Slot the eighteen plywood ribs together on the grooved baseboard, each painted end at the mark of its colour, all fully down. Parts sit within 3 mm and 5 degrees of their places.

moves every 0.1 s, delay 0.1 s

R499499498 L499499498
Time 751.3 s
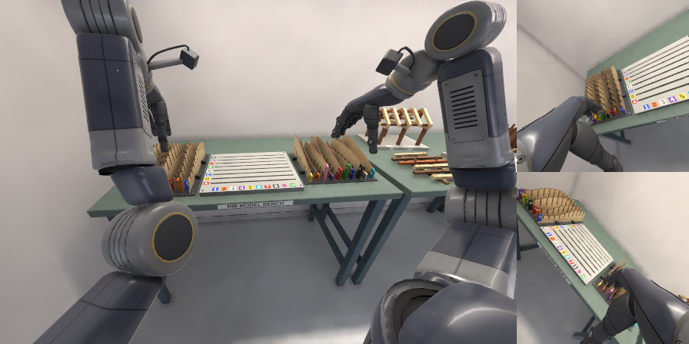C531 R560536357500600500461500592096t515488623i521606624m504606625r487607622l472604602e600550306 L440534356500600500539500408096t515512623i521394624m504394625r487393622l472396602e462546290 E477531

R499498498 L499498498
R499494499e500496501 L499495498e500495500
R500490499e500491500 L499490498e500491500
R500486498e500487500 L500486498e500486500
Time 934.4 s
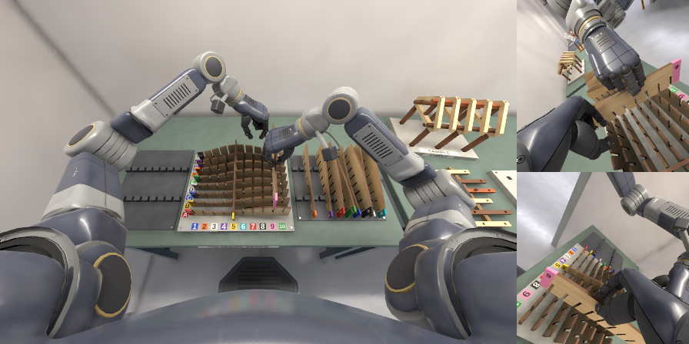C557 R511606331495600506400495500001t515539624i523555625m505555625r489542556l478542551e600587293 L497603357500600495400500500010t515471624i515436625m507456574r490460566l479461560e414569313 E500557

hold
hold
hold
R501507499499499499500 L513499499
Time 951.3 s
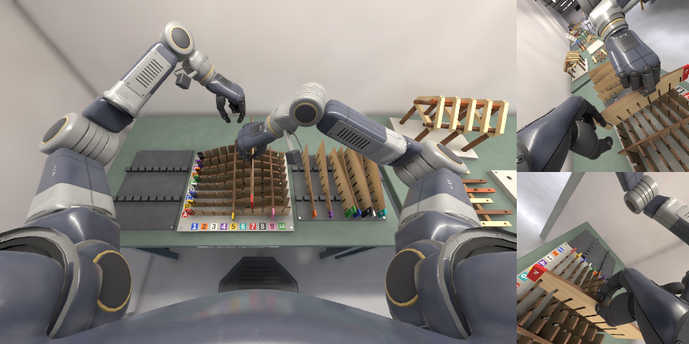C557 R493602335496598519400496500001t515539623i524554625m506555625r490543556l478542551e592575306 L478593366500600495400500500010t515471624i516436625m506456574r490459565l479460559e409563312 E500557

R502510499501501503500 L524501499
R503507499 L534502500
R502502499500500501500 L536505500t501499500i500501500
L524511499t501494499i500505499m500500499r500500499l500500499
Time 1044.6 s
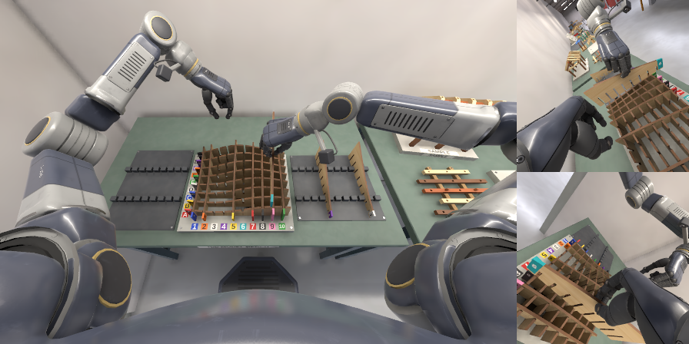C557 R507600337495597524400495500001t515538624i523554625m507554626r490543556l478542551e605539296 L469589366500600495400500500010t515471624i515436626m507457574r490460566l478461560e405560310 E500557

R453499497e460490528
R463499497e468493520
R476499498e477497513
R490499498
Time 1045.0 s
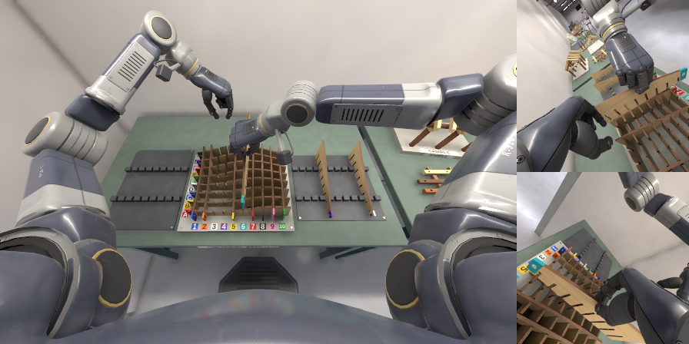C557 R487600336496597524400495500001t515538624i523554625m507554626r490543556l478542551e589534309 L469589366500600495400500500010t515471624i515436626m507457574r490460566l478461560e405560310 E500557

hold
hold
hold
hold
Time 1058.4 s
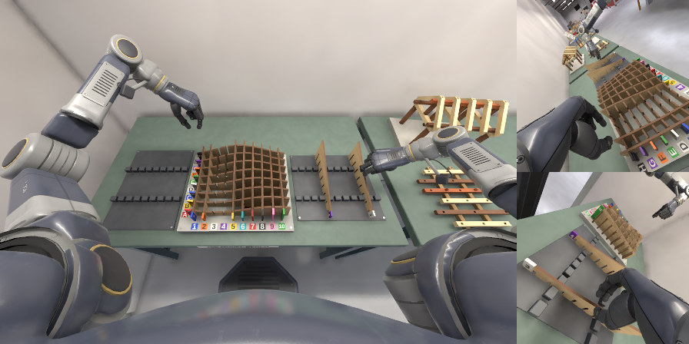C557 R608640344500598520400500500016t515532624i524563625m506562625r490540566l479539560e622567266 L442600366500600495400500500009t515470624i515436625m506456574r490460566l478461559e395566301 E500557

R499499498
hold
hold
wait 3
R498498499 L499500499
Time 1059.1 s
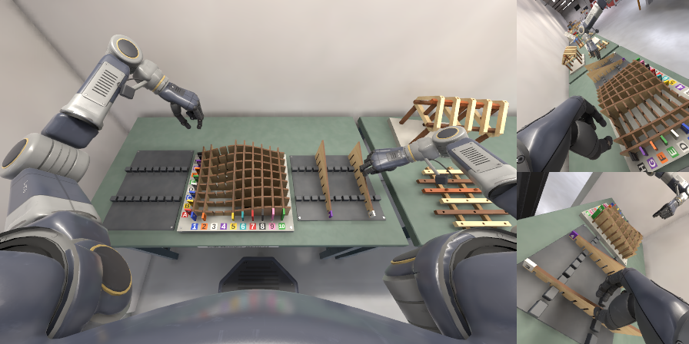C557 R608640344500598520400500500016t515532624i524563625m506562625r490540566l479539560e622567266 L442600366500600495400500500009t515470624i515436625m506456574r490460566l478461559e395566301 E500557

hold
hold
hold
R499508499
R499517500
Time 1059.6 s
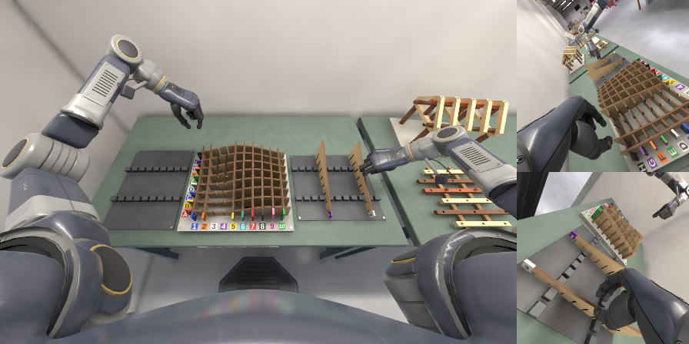C557 R608640344500598520400500500016t515532624i524563625m506562625r490540566l479539560e622567266 L442600367500600495400500500009t515470624i515436625m506456574r490460566l478461559e395566301 E500557

R499519500
R499516499500500500500
R499508499
R499502499 L499499498
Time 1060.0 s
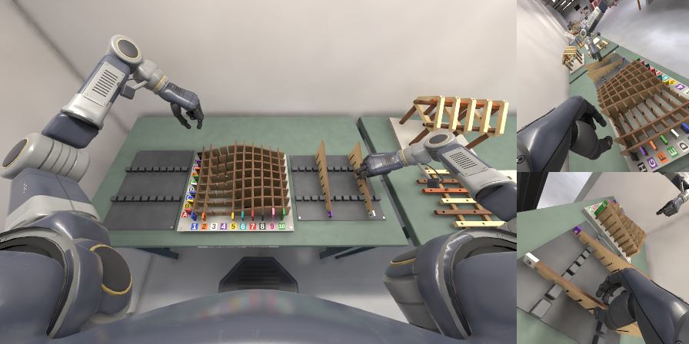C557 R607647344500598520400500500016t515532624i524563625m506562625r490540566l479539560e621571267 L442600366500600495400500500009t515470624i515436625m506456574r490460566l478461559e395566301 E500557

hold
Rt500504500i500496500m500496500
Rt500505500i500495500m500495500
Rm500495500
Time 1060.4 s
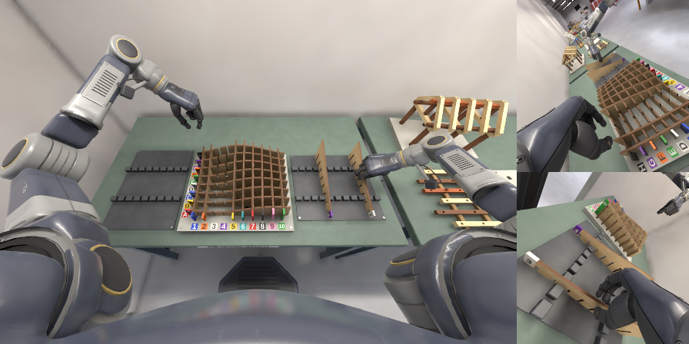C557 R607648344500598520400500500015t515532624i524562625m506562625r490540566l479539560e621572267 L442600366500600495400500500009t515470624i515436625m506456574r490460566l478461559e395566301 E500557

Rt500504500i500495500m500495500
Rt500504500i500495500m500495500
Rt500504500i500495500m500495500
Rt500501500m500499500
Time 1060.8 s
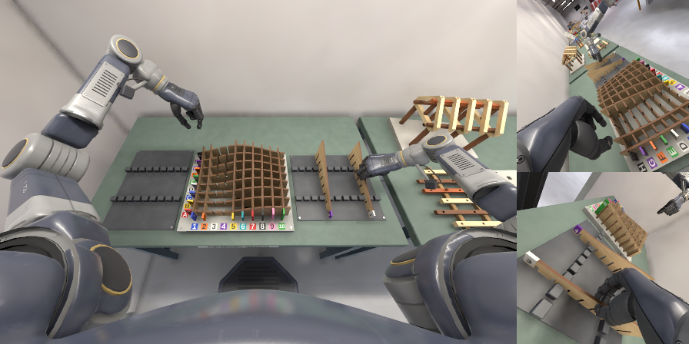C557 R607648344500598520400500500004t515537625i524556626m506556626r490540566l479539560e621572267 L442600366500600495400500500009t515470624i515436625m506456574r490460566l478461559e395566301 E500557

Rt501509497i499497499m500496498r500500499l500500499
Rt502517494i498494497m499493496r500500497l501500497
Rt502522491i497491496m499491495
Rt502520492r500500497
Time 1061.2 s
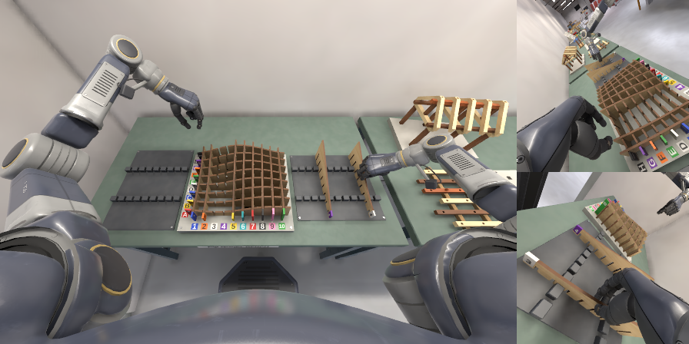C557 R607648344500598520400500500001t515538624i524554625m506554626r490540564l479539558e621572267 L442600366500600495400500500009t515470624i515436625m506456574r490460566l478461559e395566301 E500557

Rt502521492i498490496m499490495r500500497l501500497
Rt503520492m499489495
Rr500500497
Rr500500497l500500498
R500497499e500496503
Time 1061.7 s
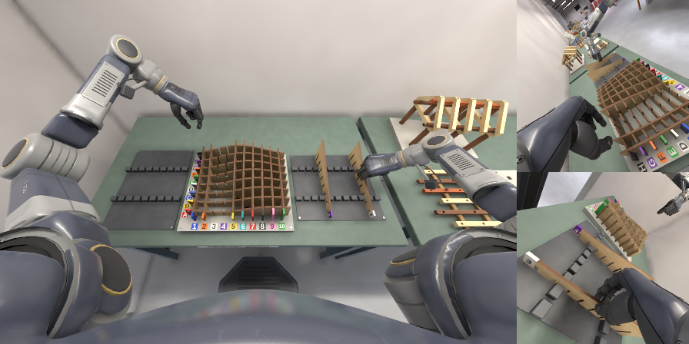C557 R607648344500598520400500500001t515539624i524554625m506554626r491540561l480539555e621572267 L442600366500600495400500500009t515470624i515436625m506456574r490460566l478461559e395566301 E500557

R499489498e502491501
R499478498501500501500t502520492r499501498l500501499e504488498
R500465498503500503500e505488491
R500455498504500504500e506484489
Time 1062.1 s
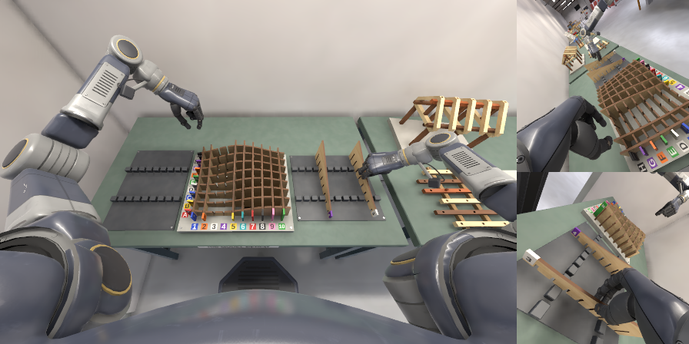C557 R607644344500598520400500500001t515539624i524554625m506554626r491540558l479539553e622569266 L442600366500600495400500500009t515470624i515436625m506456574r490460566l478461559e395566301 E500557

R500449498503500504500i497490496r500501499l500501499e505480490
R499445499e504476495
R495445499501500501500e503474495 L499500499
R487449499r500501499l500501499e502474496 Le501499501
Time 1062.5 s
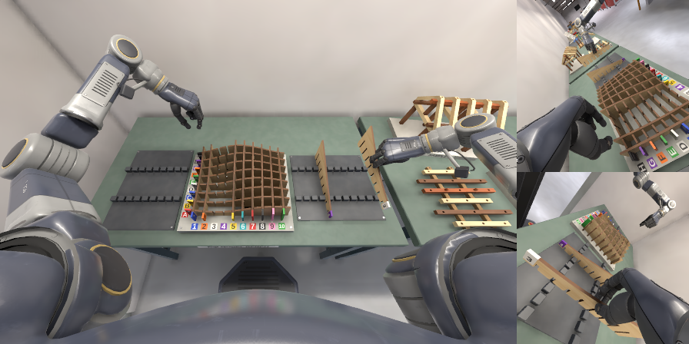C557 R607622344495597524400495500001t515539624i524554625m506554626r490541557l478541552e624560262 L442600366500600495400500500009t515470624i515436625m506456574r490460566l478461559e395566301 E500557

R469466498e501481496
R452485497e500489499
R445495498e500496500
R444498497e499497506
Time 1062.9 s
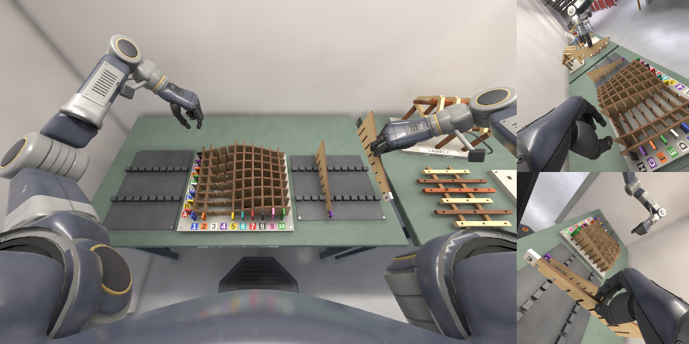C557 R595607344495597525400495500001t515539624i524554625m506554626r490542556l478542551e625550259 L442599366500600495400500500009t515470624i515436625m506456574r490460566l478461559e395565302 E500557

R443499498e498495510
R443501497e497497514
R444498497e496495517
R444498497e494493522
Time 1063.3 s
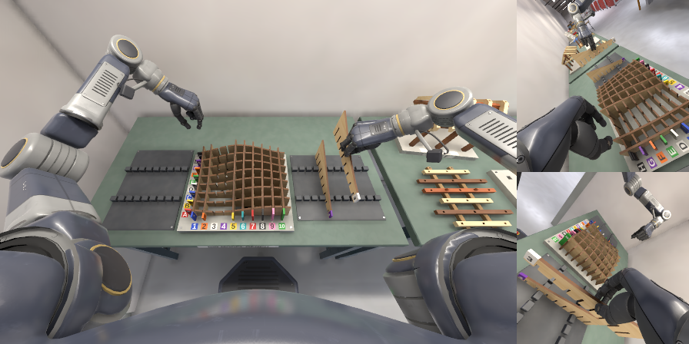C557 R571607343495597524400495500001t515539624i524554625m506554626r490542556l478542551e624549262 L442600366500600495400500500009t515470624i515436625m506456574r490460566l478461559e395565301 E500557

R444499497e491489527
R444499497e488489531
R444499497e486489533
R444499497e482488536
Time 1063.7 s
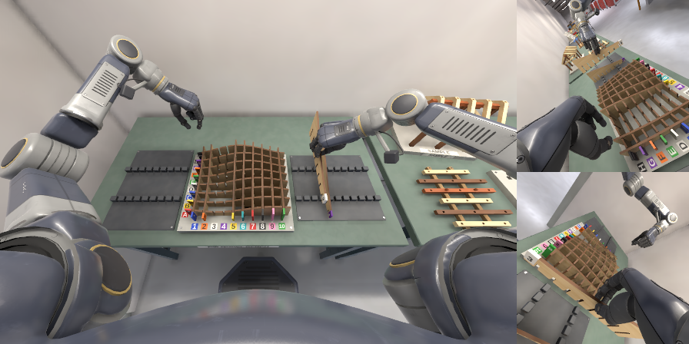C557 R546607342495597524400495500001t515539624i524554625m506554626r490542556l478542551e621544273 L442600366500600495400500500009t515470624i515436625m506456574r490460566l478461559e395565301 E500557

R444499497e478489538
R444499497e476495538
R444499497
R445499497
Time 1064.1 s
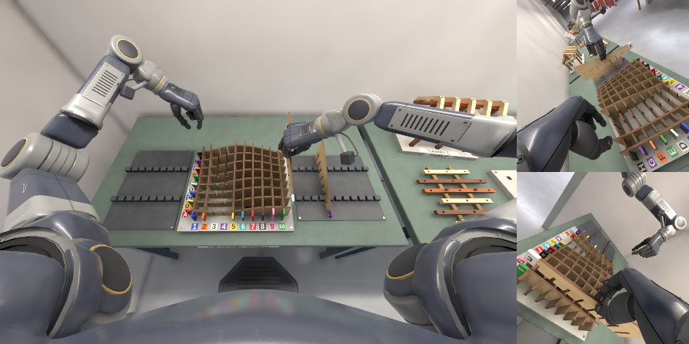C557 R519607341495597525400495500001t515539624i524554625m506554626r490542556l478542551e608538293 L442600366500600495400500500009t515470624i515436625m506456574r490460566l478461559e395565301 E500557

R445499498e458484537
R444499497e453482534
R444498497e451484530
R445498497e449488526
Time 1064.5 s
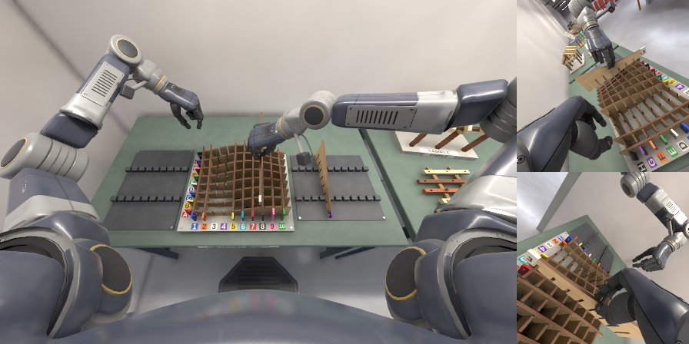C557 R497607341495597525400495500001t515539624i524554625m506554626r490542556l478542551e594532305 L442600366500600495400500500009t515470624i515436625m506456574r490460566l478461559e395565301 E500557

R445499497e447491522
R445499497e447494518
R447502497e448500515
R452507497e452506512
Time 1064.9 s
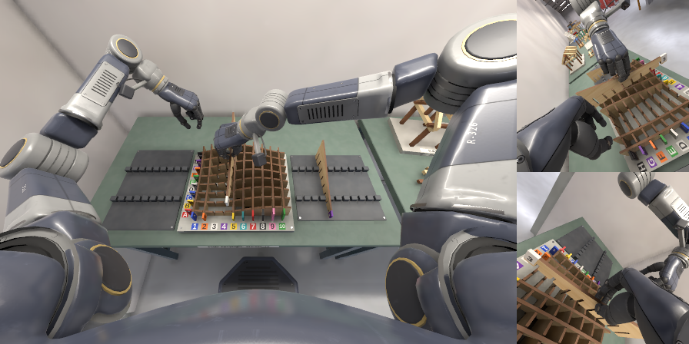C557 R473607340495597525400495500001t515539624i524554625m506554626r490542556l478542551e571527314 L442600366500600495400500500009t515470624i515436625m506456574r490460566l478461559e396565301 E500557

R467515497e465509508
R484519498e480512506
R497513498e492508503
hold
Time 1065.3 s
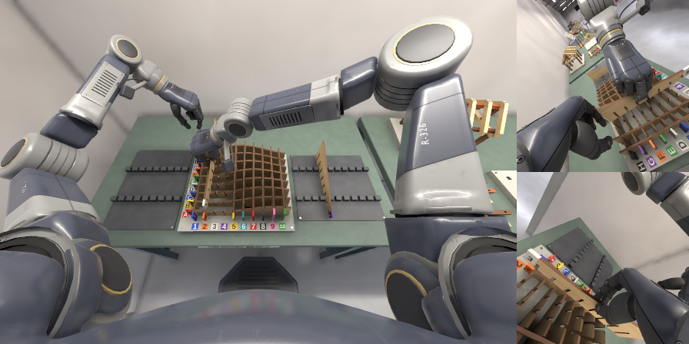C557 R458613340495597525400495500001t515539624i524554625m506554626r490542556l478542551e556530318 L443600366500600495400500500009t515470624i515436625m506456574r490460566l478461559e396565301 E500557

hold
R501499499
hold
hold
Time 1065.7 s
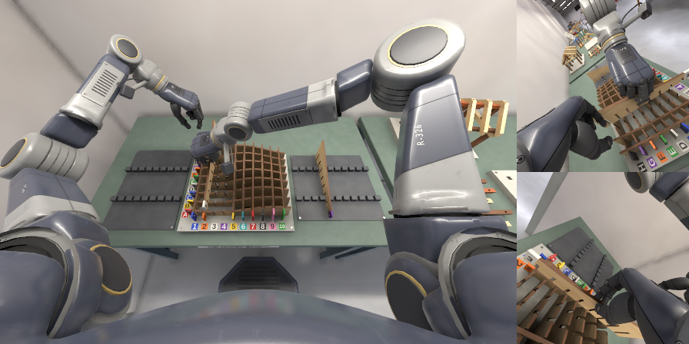C557 R457614340495597525400495500001t515539624i524554625m506554626r490542556l478542551e555530318 L442600366500600495400500500009t515470624i515436625m506456574r490460566l478461559e395565301 E500557

hold
Rt501520492m500489493r499501500
hold
hold
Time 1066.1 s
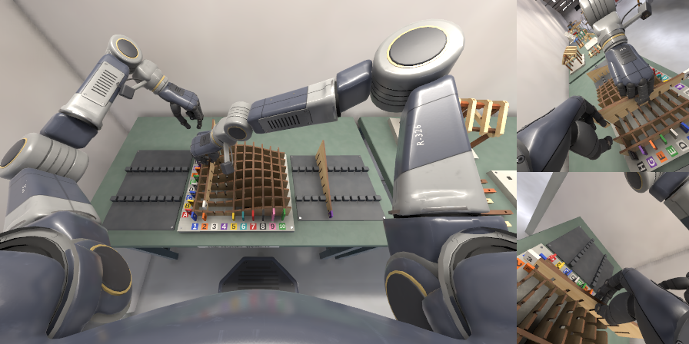C557 R457614340495597525400495500001t515539624i524554625m507554625r490542556l478542551e555530318 L442600366500600495400500500009t515470624i515436625m506456574r490460566l478461559e396565301 E500557

R502499498
R503499498
hold
hold
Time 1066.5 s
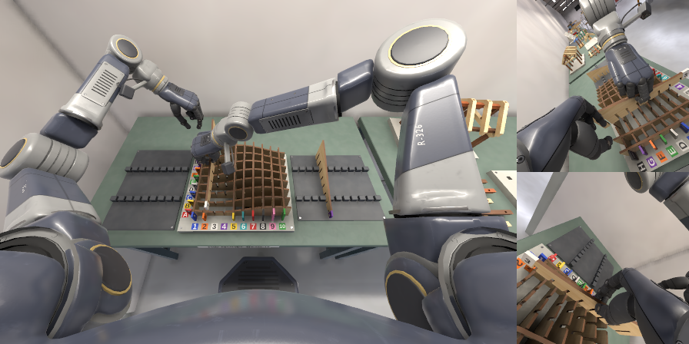C557 R458614340495597525400495500001t515539624i524554625m508554625r489543556l478542551e555530318 L442600366500600495400500500009t515470624i515436625m506456574r490460566l478461559e396565301 E500557

hold
R501506499499500499500 L514499499
R501512499498500499500 L528499499
R502509499498500499500 L537501499
L537505499500499500500i500501500
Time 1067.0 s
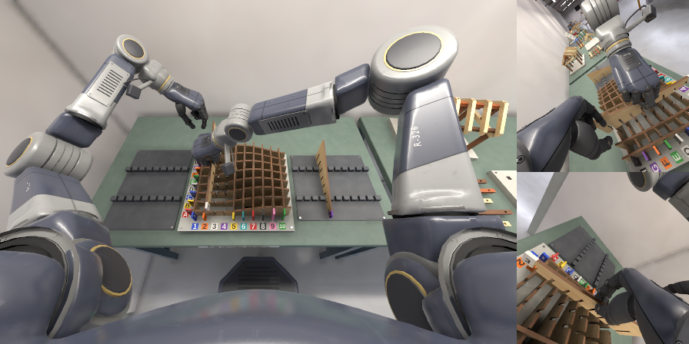C557 R458617340496597523400496500001t515539624i524554625m508554625r489543556l478542551e555533319 L448600366500600495400500500009t515470624i515436625m506456574r490460566l478461559e398566303 E500557

L524512498t501496499i501505499m500500499r500500499
L508517498t500498500i500502500m500501500r500500501e503508500
L500519498t500496499i500504499m500500499r500500499e501507499
L499517498t500500501i500499501m500500501r500500501e501507499
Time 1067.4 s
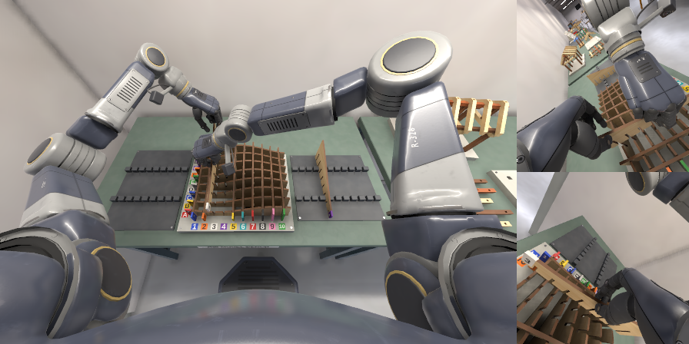C557 R458618340496597522400496500001t515539624i524554625m508554625r489543556l478542551e554534319 L458605366500600494400500499006t515468624i516439625m506456574r490460566l478461559e400569304 E500557

L500511499t500498500i500504499m500500499r500500499
Rt502520492i498491496m498489494 Lt500501501i500499501m500500501r500500501
hold
Lt500497500i500502500
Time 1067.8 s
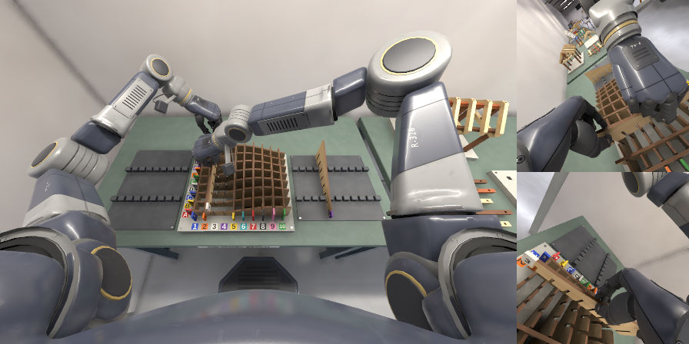C557 R458618340497597522400496500001t515539624i524554625m508554625r489543556l478542551e555534319 L458610366500600495400500499004t515467624i516440625m506456574r490460566l478461559e400571304 E500557

Lt500495500i500506500
Lt500495500
Lt500496500i501505500
Lt500496500i501506499
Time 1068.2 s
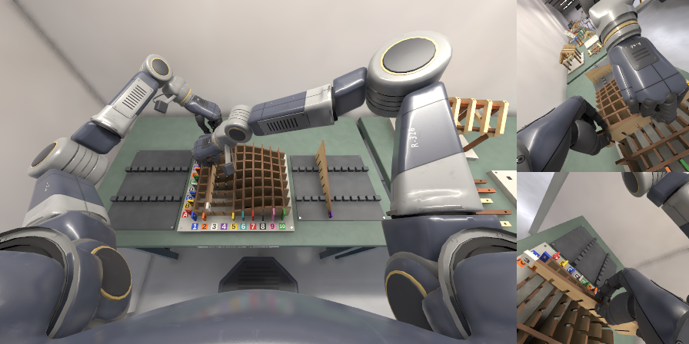C557 R458618340496597522400496500001t515539624i524554625m508554625r489543556l478542551e555534319 L458610366500600495400500499000t515464624i516444626m506456575r490460566l478461559e400571304 E500557

Lt500497499i501505498m500500499r500500499
Lt501489496i502512495m500500497r500500497l501500498
Lt502482492i503518492
Lt502480492i503519492m500500497r500500497l501499497
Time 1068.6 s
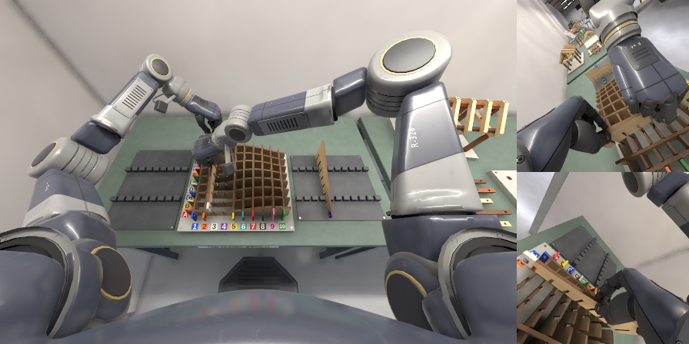C557 R458618340496597522400496500001t515539624i524554625m508554625r489543556l478542551e555534319 L458610366500600495400500499000t515462624i516446625m506456573r490460565l479461558e400571304 E500557

Lm500500497r500500497
Lt502482493m500500497r500500497l501500498
Li500520491m500500497r500500497l500500498
Lm500500497r500500497l500500498
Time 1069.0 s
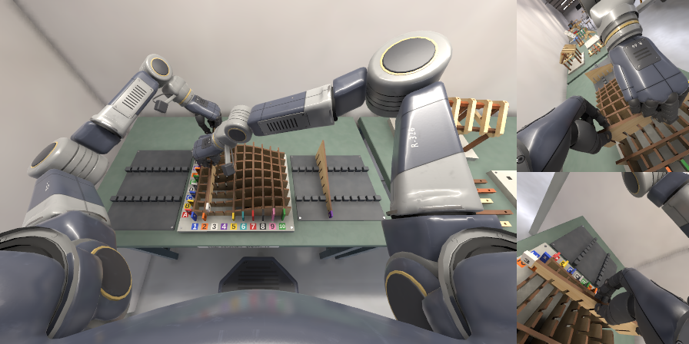C557 R458618340496597522400496500001t515539624i524554625m508554625r489543556l478542551e555534319 L458610366500600495400500499000t517462624i521446626m506456569r490460561l479460556e400571304 E500557

hold
Rt503520492i498492497m497488494 Li502519491m500500497r500499497l500499498
hold
Lt503481493m500500497l500499498
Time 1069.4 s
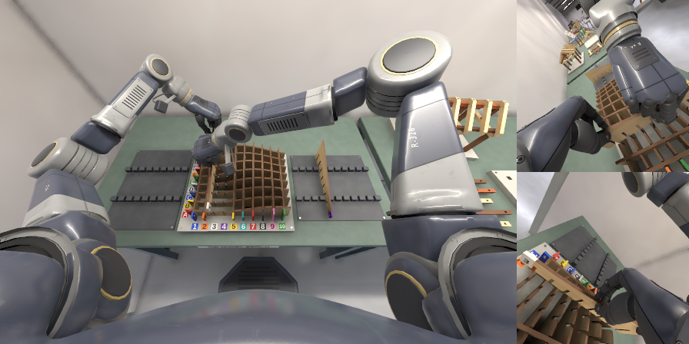C557 R458618340496597522400496500001t515539624i524554625m506555625r489543556l478542551e555534319 L458610366500600495400500499000t515462624i516447625m506456565r490459558l479459553e400571304 E500557

hold
Lm500499498r499499499l500499499
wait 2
L502499498t503481492r500499499
hold
L502499499
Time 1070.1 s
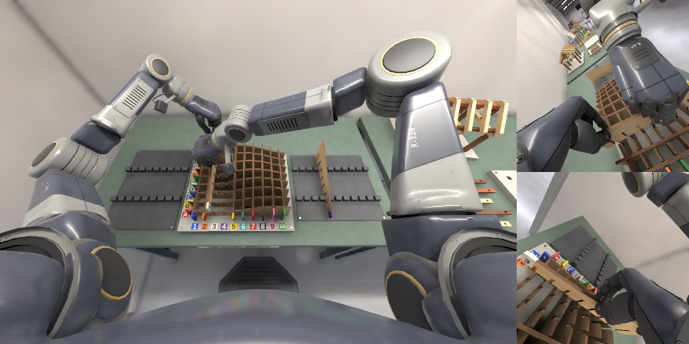C557 R458618340496597522400496500001t515539624i524554625m505554625r489543556l478542551e555534319 L458610366500600495400500499000t515462624i516447625m506455563r490458556l478458551e400571304 E500557

hold
hold
R500501499501501500500 L501500498501501500500
R500503499501502500500 L501503498
R500510498 L501510498500501500500
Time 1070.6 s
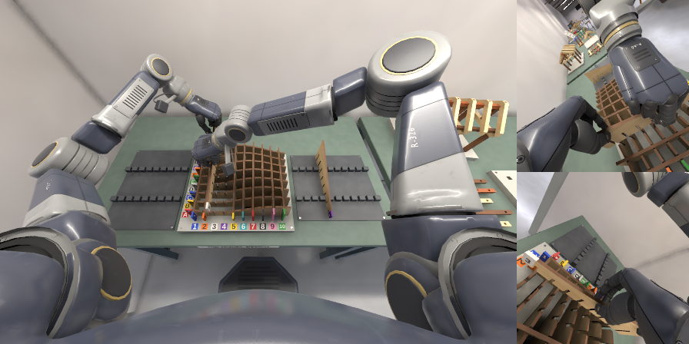C557 R458618340497597523400496501001t515539624i524554625m505554625r489543556l478542551e554533319 L458610366500600495400500500000t515462624i516447625m506455563r490458556l478458551e400571304 E500557

R500517498e493507502 L501517499
R501520499e493511503 L501521499
R501520499e494512503 L501521499
R501520499e494513503 L500522499
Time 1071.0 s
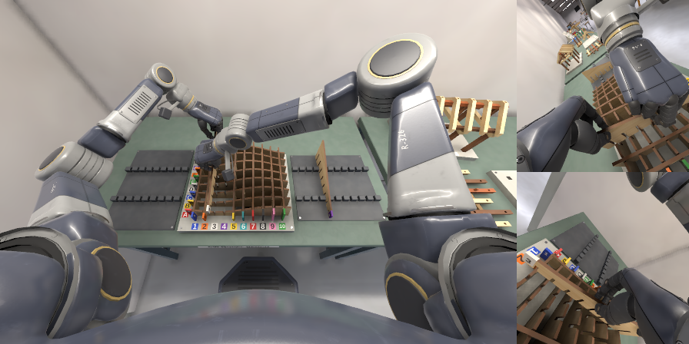C557 R458625340497597523400496502001t515539624i524554625m505554625r489543556l478542551e551535320 L458616366501600495400501501000t515462624i516447625m506455563r490458556l478458551e401575303 E500557

R501519498e494511502 L500521499
R501517499 L501519499
R501515499 L501516499
R501514499e503518503 L501515499
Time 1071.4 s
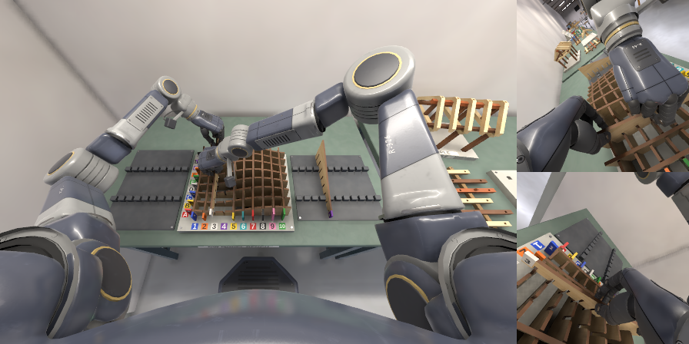C557 R458633340497597523400496502001t515539624i524554625m505554625r489543556l478542551e549539321 L458625367500600495400501501000t515462624i516447625m506455563r490458556l478458551e402578303 E500557

R501514499t502515495i498493498m500491496e503519503 L501514499
Rt501505498i499498499m500497498 L501509499
R501502499t500499500i500501500m500501500
Rt500498500i500502500m500502500 Li503518492r500499500
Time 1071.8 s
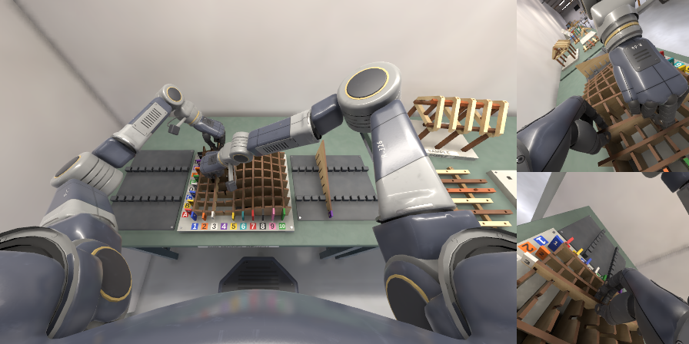C557 R458638340497597523400496502002t515537624i524554625m505555626r489543556l478542551e549545321 L458630366500600495400500501000t515462624i516447625m506455563r490458556l478458551e403581302 E500557

Rt500497500i500504500m500503500
Rt500496500i500504500m500504500
Ri500504500m500504500r500500503l500498504
Rt500498500m501503500r500499504l500499503
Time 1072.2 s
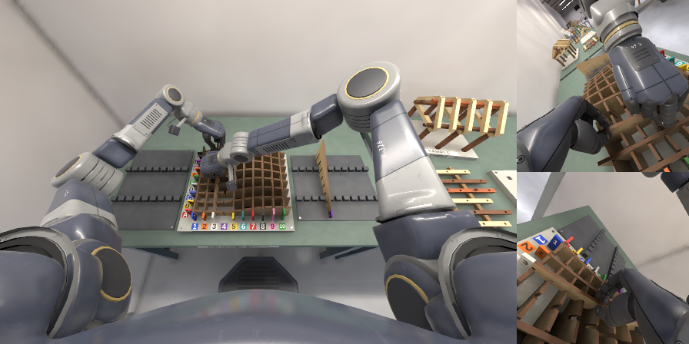C557 R458638340497597523400496502008t515534625i524558625m505558626r489543556l478542551e549544321 L458631366500600495400500501000t518462624i521447626m506455563r490457556l478458551e403581302 E500557

Rr500498507l501498506
hold
Rr500500503l500500503
Rr500500502l500500502 Lt502481492i499519491
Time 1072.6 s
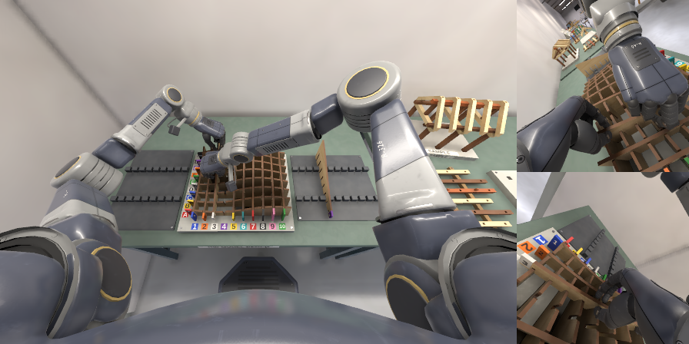C557 R458638340497597523400496502013t515533625i524560625m506561626r490541563l478539557e549544321 L458630366500600495400500501000t518462624i521447626m506455563r490457556l478458551e403581302 E500557

Rr500500502
hold
Rl501500501 Li503517492
Rr500499501
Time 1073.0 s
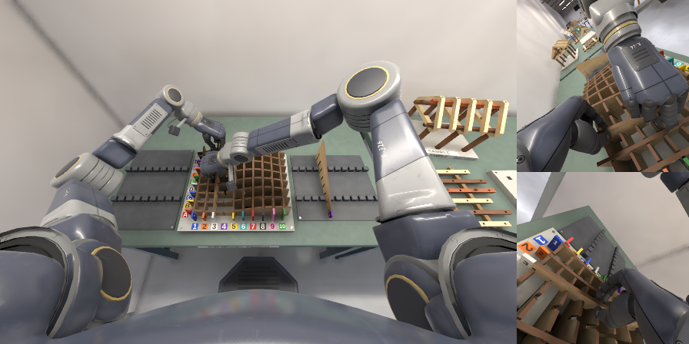C557 R458638340497597523400496502013t515533625i524560625m506561626r490541565l478539559e549544321 L458631366500600495400500501000t516462624i516447625m506455563r490457556l478458551e403581302 E500557

hold
Lt501481493i497520491
L501498498
hold
